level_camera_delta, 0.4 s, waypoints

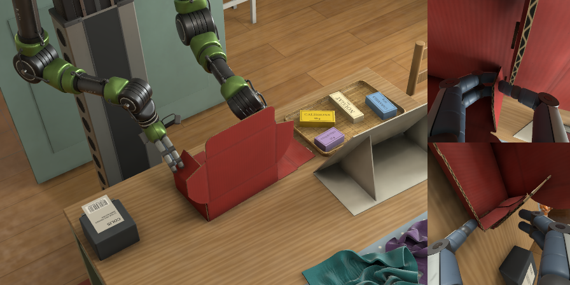R -189 1204 1202, 47 65 -59, 14 -72 -68, 70, tips 0 -46 144, 12 42 145, -12 41 145. L 55 1268 1252, -6 97 -25, 78 20 59, 0, tips 0 6 126, 12 -9 130, -12 -6 129. Base. Camera 1293, -5 68 73, 100 7 0

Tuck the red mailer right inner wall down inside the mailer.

R513504497491475505489t500507500i500497500m500497500 L498508502501501501500t500483487i500518488m500514492 B500500500
